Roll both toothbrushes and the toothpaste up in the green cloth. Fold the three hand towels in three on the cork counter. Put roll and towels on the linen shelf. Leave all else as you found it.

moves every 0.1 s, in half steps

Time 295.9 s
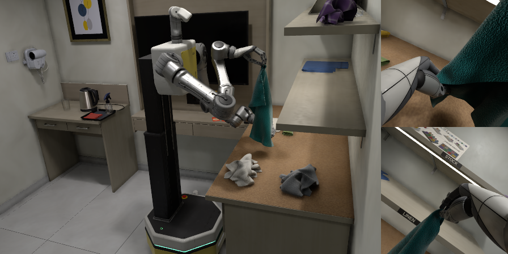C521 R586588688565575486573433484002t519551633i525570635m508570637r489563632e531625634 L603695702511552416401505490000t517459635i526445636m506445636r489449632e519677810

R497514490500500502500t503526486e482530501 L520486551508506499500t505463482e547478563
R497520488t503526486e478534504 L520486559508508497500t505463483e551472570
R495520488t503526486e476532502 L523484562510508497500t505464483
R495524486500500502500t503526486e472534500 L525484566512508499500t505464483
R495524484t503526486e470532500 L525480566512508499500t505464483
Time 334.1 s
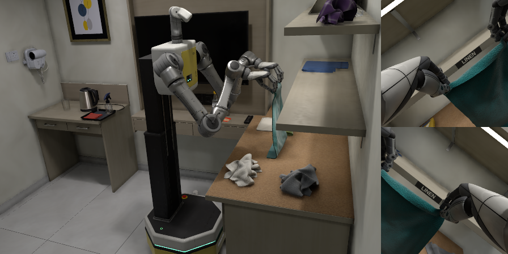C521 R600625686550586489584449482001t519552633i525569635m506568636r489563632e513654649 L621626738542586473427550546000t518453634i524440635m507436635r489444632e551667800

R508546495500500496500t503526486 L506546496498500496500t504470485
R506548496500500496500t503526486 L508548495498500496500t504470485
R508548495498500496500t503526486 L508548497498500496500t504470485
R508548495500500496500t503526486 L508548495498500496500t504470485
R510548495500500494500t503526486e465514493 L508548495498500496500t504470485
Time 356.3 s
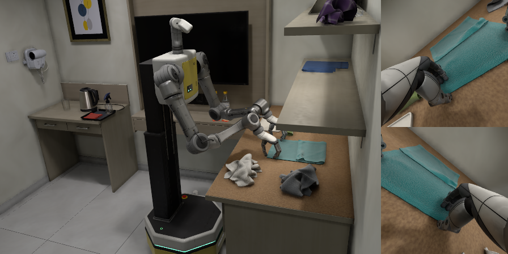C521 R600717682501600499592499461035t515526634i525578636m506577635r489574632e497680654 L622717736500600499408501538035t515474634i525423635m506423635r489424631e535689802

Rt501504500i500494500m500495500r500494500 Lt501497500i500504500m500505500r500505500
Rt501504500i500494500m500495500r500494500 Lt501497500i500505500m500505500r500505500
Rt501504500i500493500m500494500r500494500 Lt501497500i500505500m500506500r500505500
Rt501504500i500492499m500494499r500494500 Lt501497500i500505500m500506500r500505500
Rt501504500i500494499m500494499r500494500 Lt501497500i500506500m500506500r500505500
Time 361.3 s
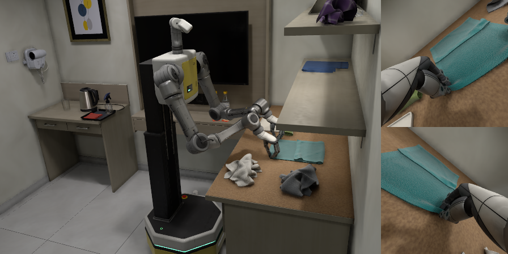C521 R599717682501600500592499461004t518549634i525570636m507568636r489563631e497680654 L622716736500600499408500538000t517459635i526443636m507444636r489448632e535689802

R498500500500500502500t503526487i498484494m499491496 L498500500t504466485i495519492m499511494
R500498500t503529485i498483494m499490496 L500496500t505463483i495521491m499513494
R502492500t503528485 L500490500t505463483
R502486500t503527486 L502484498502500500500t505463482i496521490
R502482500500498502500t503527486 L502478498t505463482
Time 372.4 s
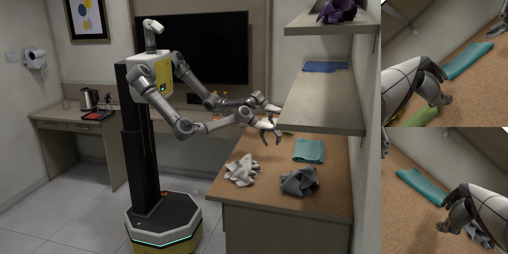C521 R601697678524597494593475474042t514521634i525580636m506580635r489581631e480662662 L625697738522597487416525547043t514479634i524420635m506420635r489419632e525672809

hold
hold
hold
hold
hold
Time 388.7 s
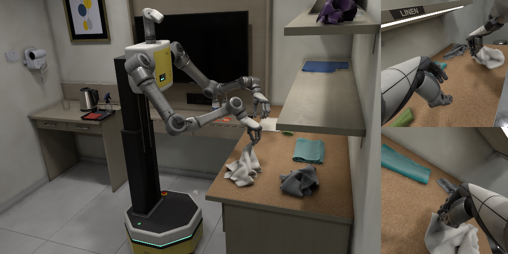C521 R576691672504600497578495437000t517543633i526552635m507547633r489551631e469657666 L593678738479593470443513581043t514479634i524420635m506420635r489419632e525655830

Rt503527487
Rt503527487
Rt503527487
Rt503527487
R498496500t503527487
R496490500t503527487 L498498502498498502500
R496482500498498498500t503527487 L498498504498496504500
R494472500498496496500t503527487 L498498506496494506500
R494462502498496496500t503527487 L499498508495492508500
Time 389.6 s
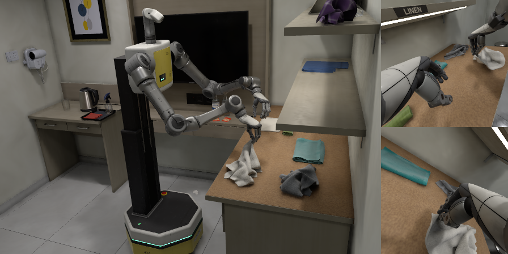C521 R575687672506600496579493439000t517543633i526552635m507547634r489551631e469657665 L593678739477592467440513579043t514479634i524420635m506420635r489419632e525655830

R492450503498496496500t503527487 L497498512493490511500
R492444503496496496500t503527487 L497498514491488511500
R492440503496494494500t503527487e507486481 L497500514491486511500
R490436503496494494500t503527487 L497500512491486513500
R490434503496494494500t503527487 L497500512489486513500
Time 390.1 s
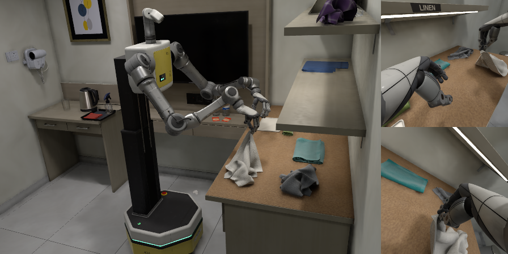C521 R574672673510599492581487443000t517543633i526552635m507548634r489551631e469654661 L593678742472586457430512570043t514479634i524420635m506420635r489419632e521658832

R490436503496494494500t503526487 L497500512489488511500
R492440503496492494500t503526488 L497498512491488509500
R492442503496492494500t503526488 L497498510493488509500
R492444503498494494500t503526488 L497500508493490509500
R492446503498494494500t503526488e511484485 L496500506492490507500
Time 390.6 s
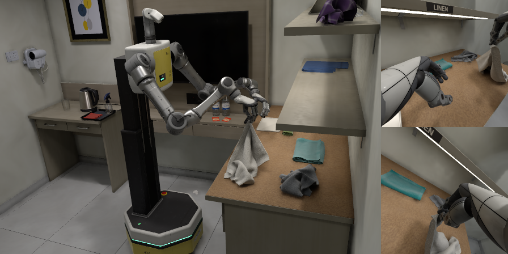C521 R573657673516598490583481448000t518544633i526553635m507548634r489551631e471652658 L593678744470580448422511562043t514479634i524420635m506420635r489419632e517661833

R492448505496494494500t503526488e511482485 L496500506492490507500
R492446507496494494500t503526488e511484487 L496500506492492507500
R493446509495492492500t503526488 L496498506492492507500
R495446508495492492500t503526488 L494500506492492505500
R495446508495492492500t503525487 L494498506492492505500
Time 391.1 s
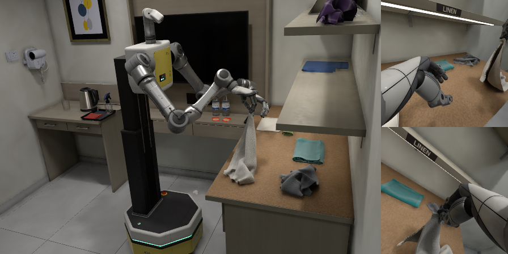C521 R572644675523596487585474454000t518544633i526553635m507548634r489551631e473648655 L592678746470574440417511555043t514479634i524420635m506420635r489419632e513663833

R495444510497492492500t503525487 L494498506492492507500
R493446511497492492500t503525487 L496498506494492506500
R495446510497494492500t503525488 L496500504494492504500
R495446510495494492500t503525488e515478491 L494500504492492505500
R495448510495494492500t503525488e515478489 L494500504492492505500
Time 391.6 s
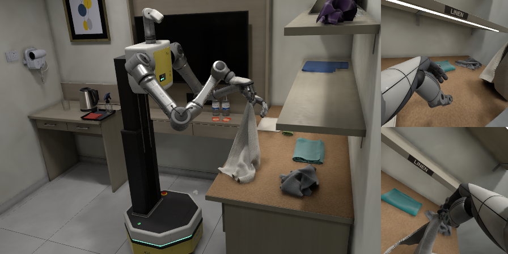C521 R571630678531594486586466461000t518545632i526553635m507548634r489551631e476644654 L592678747471569433413510548043t514479634i524420635m506420635r489419632e509665833

R495450508495492492500t503525488 L494498502494492504500
R495448510497492492500t502525488 L494498502494492502500
R497446510497494492500t502525488 L494500502494492502500
R497446512497494490500t502525488 L494502502494492504500
R497442514497494490500t502525488 L494500502492492505500
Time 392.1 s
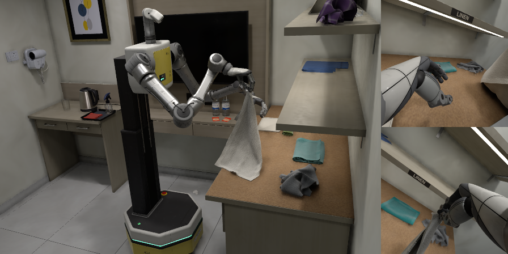C521 R571617681538591485585459467000t518545632i526553635m507548634r489551631e480640652 L591678747473564428409509541043t514479634i524420635m506420635r489419632e505668833

R497442514497494490500t502525488 L492500503492492505500
R497438516497494490500t502525488 L492502503492492503500
R497440516495494488500t502525488e520472495 L494504502492492503500
R497440516495494488500t502525488 L494504502494492502500
R497442516497492488500t502525488 L492504501494492504500
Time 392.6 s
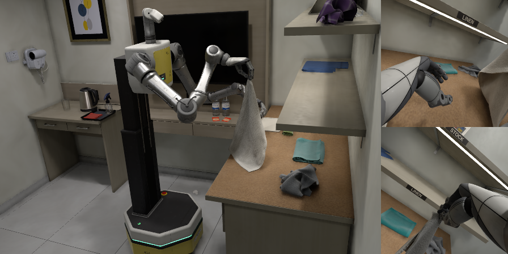C521 R572602685547587484582450473000t518545632i526553635m507548634r489551631e486633652 L590679748477559422406508534043t514479634i524420635m506420635r489419632e499670831

R497442516497492490500t502525488 L492504501494494504500
R497448514497494490500t502525488 L494504502494494502500
R499452512497496490500t502525488 L494502502494494502500
R499458512499496492500t502525488 L494502502494494502500
R499462510500496494500t502525488 L494502500496496500500
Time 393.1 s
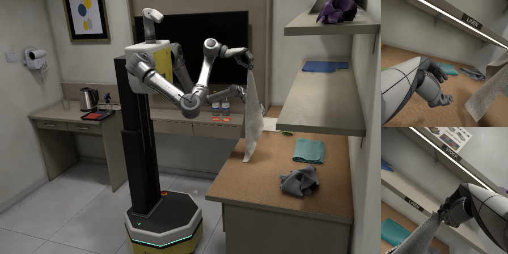C521 R573590688555582485579443478000t518545632i526553635m507549634r489551631e490628653 L589680748480554418404507529043t514479634i524420635m506420635r489419632e495672830

R497470508498498494500t502525488 L496502500496496500500
R496480504498498494500t502525488
R496486502t502525488
Rt502525488
Rt502525488 L496498498
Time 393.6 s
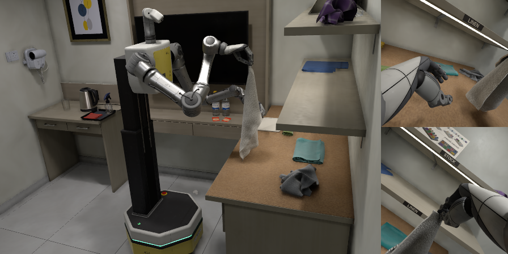C521 R573586689557581485578441479000t518545632i526553635m507549634r489551631e492625653 L589680748481552417404508527043t514479634i524420635m506420635r489419632e494672830

Rt502525488
Rt502525488
Rt502525488
Rt502525488
Rt502525488
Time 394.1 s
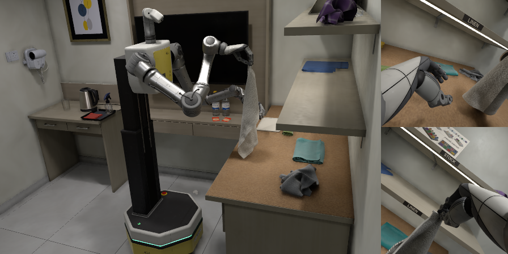C521 R573586689557581485578441479000t518545632i526553635m507549634r489551631e492625653 L589680748481553417404508527043t514479634i524420635m506420635r489419632e494672830

Rt502525488
Rt502525488
Rt502525488
Rt502525488
Rt502525488
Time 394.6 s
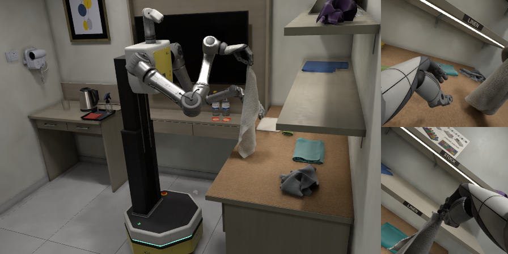C521 R573586689557581485578441479000t518545632i526553635m507549634r489551631e492625653 L589680748481552417404508527043t514479634i524420635m506420635r489419632e494672830

Rt502525488
Rt502525488
Rt502525488
Rt502525488
Rt502525488
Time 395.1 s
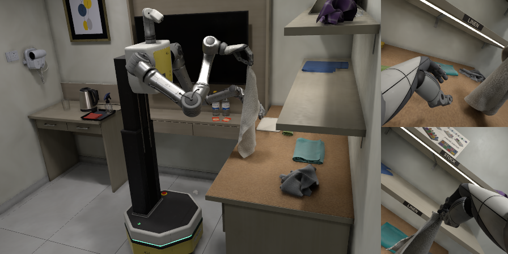C521 R573586689557581485578441479000t518545632i526553635m507549634r489551631e492625653 L589680748481553417404508527043t514479634i524420635m506420635r489419632e494672830

Rt502525488
Rt502525488
Rt502525488
Rt502525488
Rt502525488
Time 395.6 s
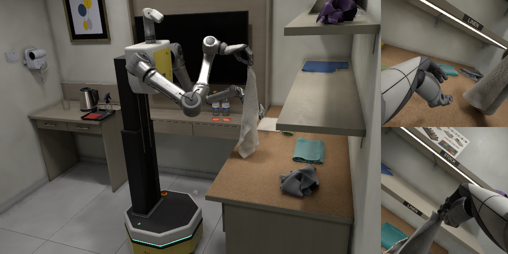C521 R573586689557581485578441479000t518545632i526553635m507549634r489551631e492625653 L589680748481553417404508527043t514479634i524420635m506420635r489419632e494672830

Rt502525488
Rt502525488
Rt502525488
Rt502525488
Rt502525488
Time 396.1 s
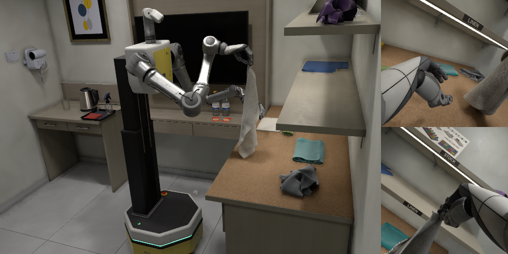C521 R573586689557581485578441479000t518545632i526553635m507549634r489551631e492625653 L589680748481553417404508527043t514479634i524420635m506420635r489419632e494672830

Rt502525488
Rt502525488
Rt502525488
Rt502525488
Rt502525488
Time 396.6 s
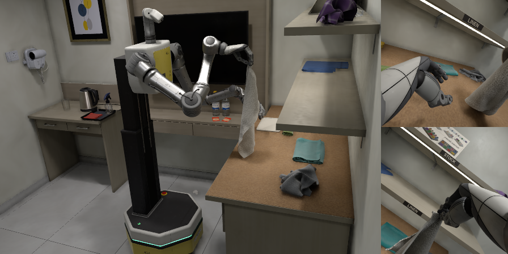C521 R573586689557581485578441479000t518545632i526553635m507549634r489551631e492625653 L589680748481553417404508527043t514479634i524420635m506420635r489419632e494672830

Rt502525488
Rt502525488
Rt502525488
Rt502525488
Rt502525488
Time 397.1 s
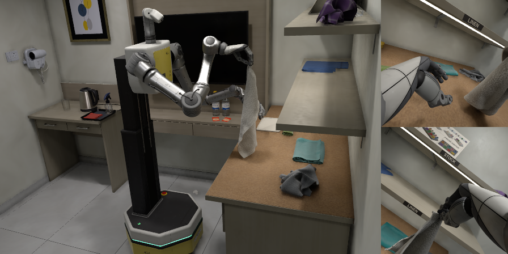C521 R573586689557581485578441479000t518545632i526553635m507549634r489551631e492625653 L589680748481553417404508527043t514479634i524420635m506420635r489419632e494672830

Rt502525488
Rt502525488
Rt502525488
Rt502525488
Rt502525488
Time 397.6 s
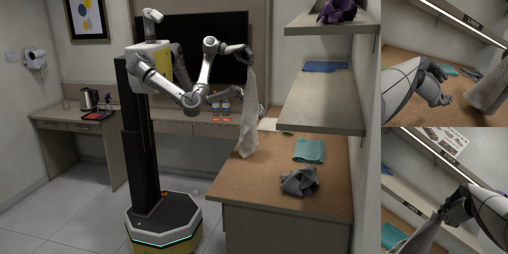C521 R573586689557581485578441479000t518545632i526553635m507549634r489551631e492625653 L589680748481553417404508527043t514479634i524420635m506420635r489419632e494672830

Rt502525488
Rt502525488
Rt502525488
Rt502525488
Rt502525488
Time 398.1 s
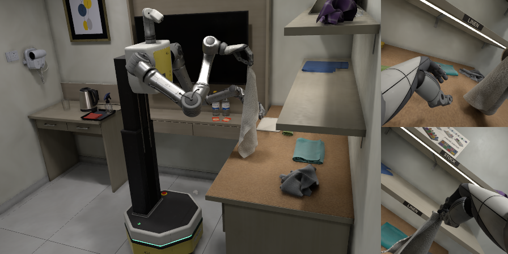C521 R573586689557581485578441479000t518545632i526553635m507549634r489551631e492625653 L589680748481553417404508527043t514479634i524420635m506420635r489419632e494672830

Rt502525488
Rt502525488
Rt502525488
Rt502525488
Rt502525488
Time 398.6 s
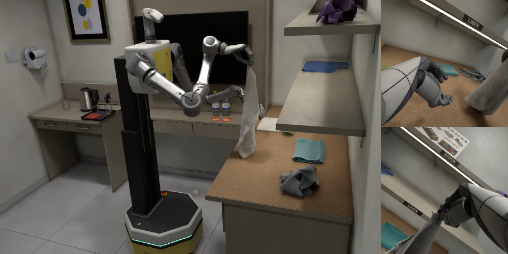C521 R573586689557581485578441479000t518545632i526553635m507549634r489551631e492625653 L589680748481553417404508527043t514479634i524420635m506420635r489419632e494672830

Rt502525488
Rt502525488
Rt502525488
Rt502525488
Rt502525488
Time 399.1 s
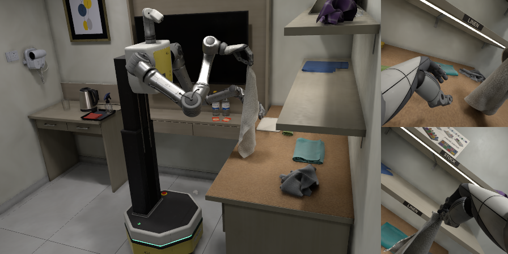C521 R573586689557581485578441479000t518545632i526553635m507549634r489551631e492625653 L589680748481553417404508527043t514479634i524420635m506420635r489419632e494672830

Rt502525488
Rt502525488
Rt502525488
Rt502525488
Rt502525488
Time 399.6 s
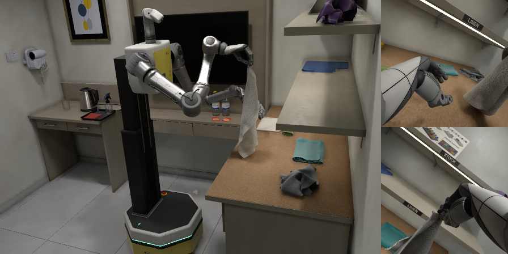C521 R573586689557581485578441479000t518545632i526553635m507549634r489551631e492625653 L589680748481553417404508527043t514479634i524420635m506420635r489419632e494672830

Rt502525488
Rt502525488
Rt502525488
Rt502525488
Rt502525488
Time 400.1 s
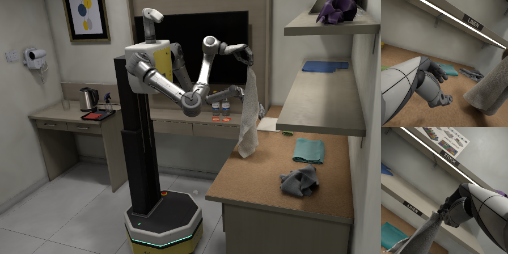C521 R573586689557581485578441479000t518545632i526553635m507549634r489551631e492625653 L589680748481553417404508527043t514479634i524420635m506420635r489419632e494672830

Rt502525488
Rt502525488
Rt502525488
Rt502525488
Rt502525488
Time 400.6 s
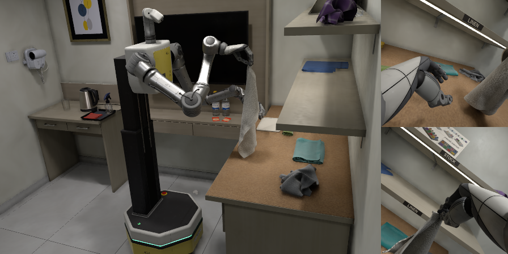C521 R573586689557581485578441479000t518545632i526553635m507549634r489551631e492625653 L589680748481553417404508527043t514479634i524420635m506420635r489419632e494672830

Rt502525488
Rt502525488
Rt502525488
Rt502525488
Rt502525488
Rt502525488 Lt500499500r500501500
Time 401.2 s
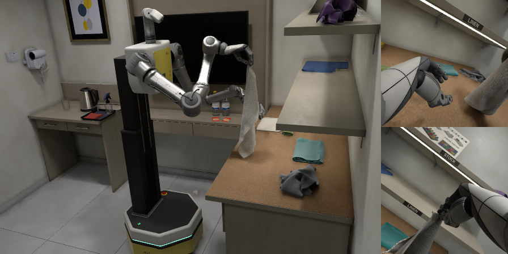C521 R573586689557581485578441479000t518545632i526553635m507549634r489551631e492625653 L589680748481553417404508527043t514479634i524420635m506420635r489419632e494672830

Rt502525488 L496494500500498500500t501495500i500504500m500504500r500505500
Rt502525488 L496486498m500505500r500506500
Rt502525488 L492474495500496500500t501495500i500504500m500505500
Rt502525488 L489464493500494502500t500498500i500501500m500501500
Rt502525488 L485454491500492502500t501492498i500504499m500502499
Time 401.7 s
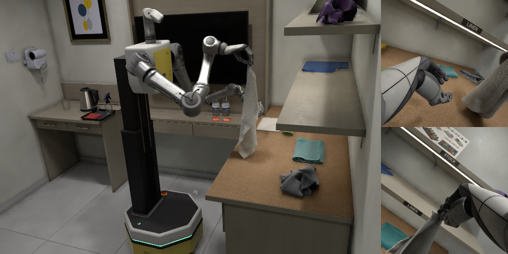C521 R573586689557581485578441479000t518545632i526553635m507549634r489551631e492625653 L588676747483552417403507525032t515473634i524424635m506425635r489425632e492673828

R496498500t502525488 L483446489500492502500t500499500i500501500m500501500
Rt502525488 L481440487500490502500t500498500i500501500
Rt502525488 L481436485498490502500t499504501i500498501m500499501
Rt502525488 L481434483498488502500i501500500m500500501e505502490
Rt502525488 L481436481498488502500t500502500i500501500m500501500e509500489
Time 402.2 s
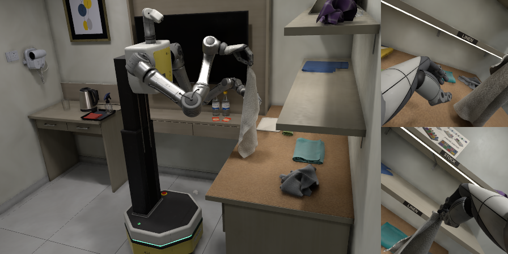C521 R573586689557581485578441479000t518545632i526553635m507549634r489551631e492626653 L584661744489552415401505515031t515472634i525425635m506425636r489425632e491674824

Rt502525488 L481440483500488502500e511498487
Rt502525488 L483444481498488502500e513496489
Rt502525488 L486450477498486502500e520494495
Rt502525488 L488454473498486502500e521494490
R498498500t502525488 L487454467500486502500e527492486
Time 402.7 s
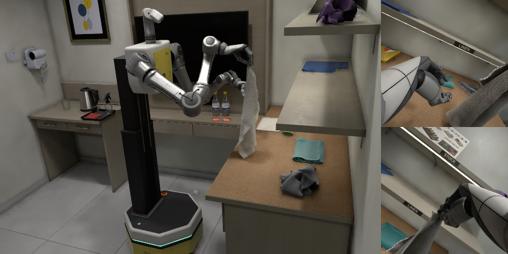C521 R573586689557581485578441479000t518545632i526553635m507549634r489551631e492626653 L581647738500551414400503502030t515473634i524426635m506426635r489425632e494674821

Rt502525488 L489454461500482502500e528494474
Rt502525488 L489454455498480500500e529492464
Rt502525488 L490454451498480500500e535488463
Rt502525488 L492456448498480502500e544482471
Rt502525488 L492460448498480502500e552478474
